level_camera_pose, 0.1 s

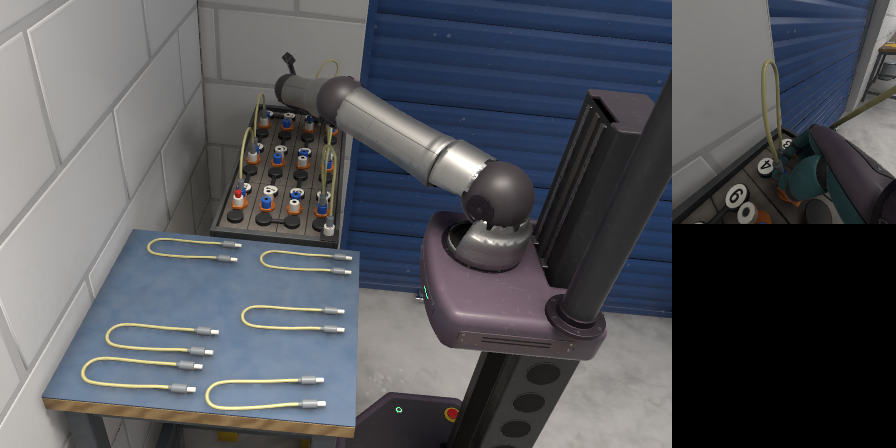R -8 736 1472, -23 76 61, 93 -2 37, 1, tips 18 37 123, 17 60 125, 7 45 63, -10 43 56, -22 42 51. Base. Camera 792, 5 61 79, 100 -9 0
R498684618477576561593498537001t500500500i500500500m500500500r500500500l500500500 B500500500

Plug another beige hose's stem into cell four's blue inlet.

R498682619477576561593499537000t498499500i499498499m500499507r500498506l501498504
